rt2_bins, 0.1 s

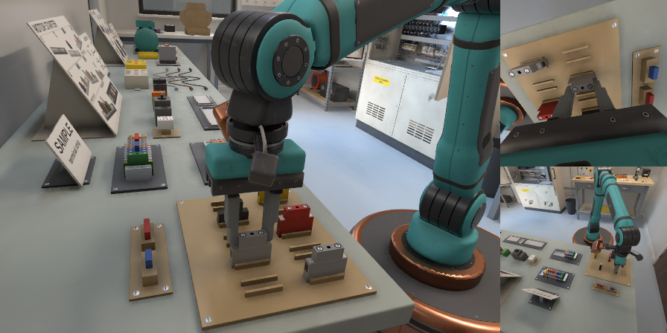R 795 162 45, 0 0 -100, 99 -17 0, 37. Camera 973 490 312, -42 -80 -42, -90 44 5

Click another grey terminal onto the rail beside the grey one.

0 128 128 131 128 128 128 255
